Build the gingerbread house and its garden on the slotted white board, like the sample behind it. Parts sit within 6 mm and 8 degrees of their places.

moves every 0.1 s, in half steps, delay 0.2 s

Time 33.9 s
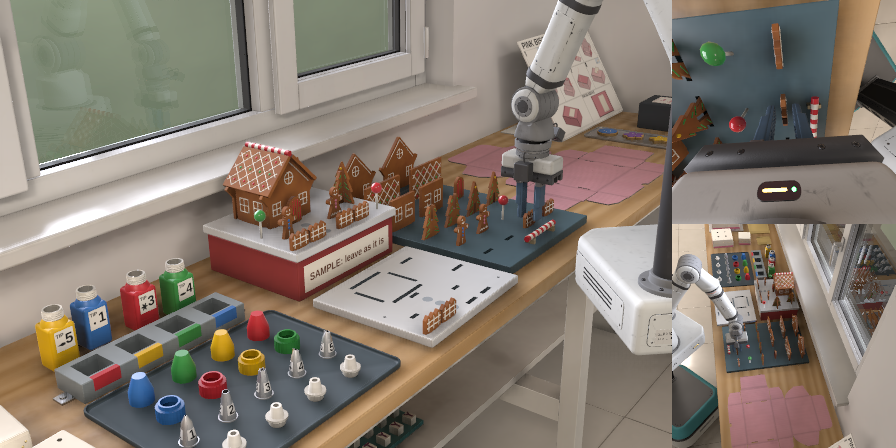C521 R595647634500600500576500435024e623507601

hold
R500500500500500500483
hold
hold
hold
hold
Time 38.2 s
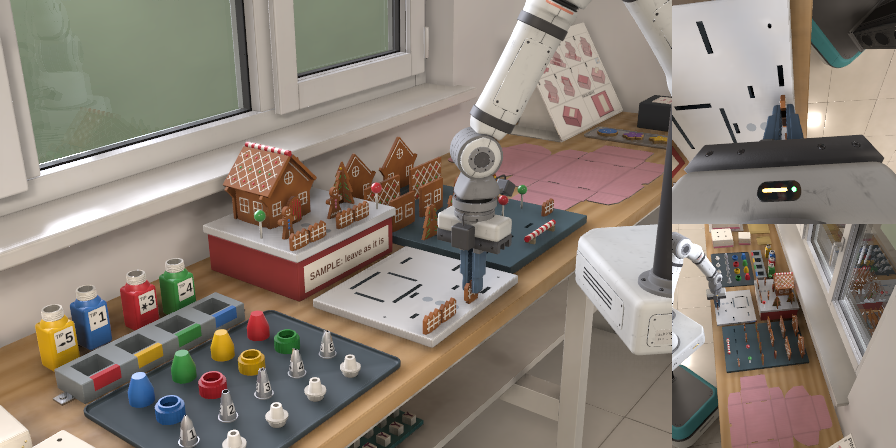C521 R554646554500600500578500437007e602509558

R500502500
hold
hold
R500500500500500500517
hold
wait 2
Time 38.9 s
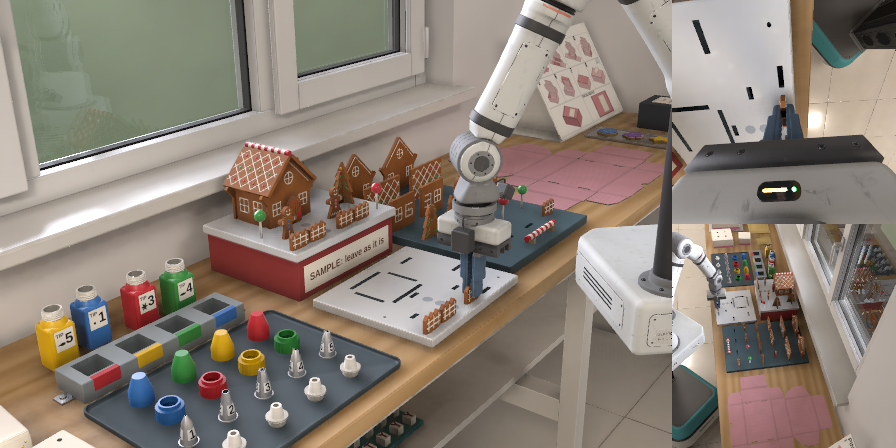C521 R554647554500600500578500437014e602510558

hold
hold
R500490500
R500472500
R502446504
R505420509
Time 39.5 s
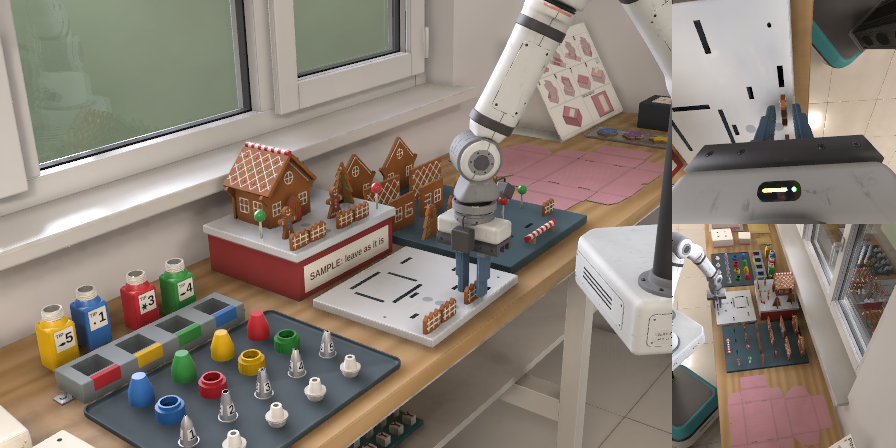C521 R554645553500600499578500437024e603508558

R515412528
R530422554
R541450578
R549480592
R554502598
